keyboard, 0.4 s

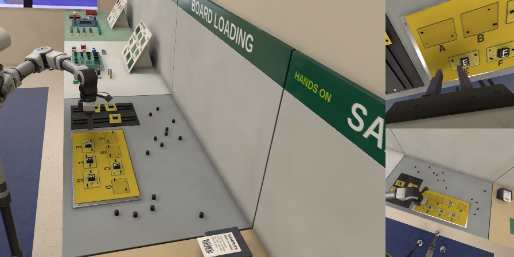R -385 785 1390, 0 100 0, 26 0 -97, 35. Base. Camera 1729, 4 48 88, 100 -9 0

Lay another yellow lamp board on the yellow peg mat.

> a19 r5 w94 e1
